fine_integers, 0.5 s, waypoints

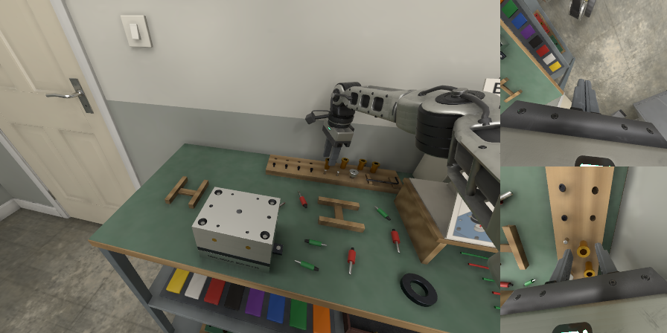R 557 -479 64, 0 -1 -100, 94 -33 0, 42. L 334 260 224, 0 0 -100, -19 98 0, 0. Base. Head -21 36. Camera 122 -31 444, 75 -28 -59, -35 -94 0
55703,-47858,6368,25572,18155,-21,4237,33439,25972,22368,3009,-31257,11,0,0,0,0,-3619,6357

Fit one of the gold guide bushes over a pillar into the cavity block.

55702,-47858,6368,25566,18151,-13,0,33439,25980,22365,3009,-31257,13,500,0,-6,-2,-3615,6357
